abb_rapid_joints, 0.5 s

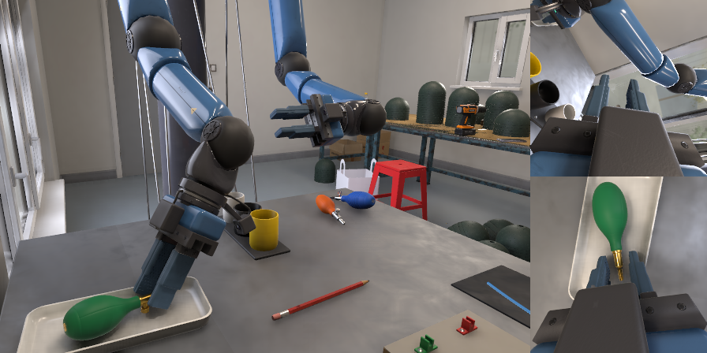R joints 0 25 44 -37 -67 95, 571 -337 28, 10 -56 -82, -98 -17 0, 30. L joints -5 6 72 89 -91 -43, 438 -37 216, -10 -99 0, -52 5 85, 28. Torso joints 830. Base. Camera 1005 -459 304, -80 54 -27, 56 83 1
T_ROB_R: MoveAbsJ [-0.5,24.7,44.2,-37.5,-67.3,95.0], vmax, fine, tool0;
T_ROB_R: g_MoveTo 30.0;
T_ROB_L: MoveAbsJ [-4.6,6.5,71.8,89.5,-91.2,-43.3], vmax, fine, tool0;
T_ROB_L: g_MoveTo 27.5;
Set_torso [830.4];
Set_base [0.0,0.0,0.0];

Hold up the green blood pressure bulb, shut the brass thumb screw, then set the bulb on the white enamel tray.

T_ROB_R: MoveAbsJ [-1.7,20.8,57.3,-35.6,-75.5,90.2], vmax, fine, tool0;
Set_base [-0.1,0.1,0.0];
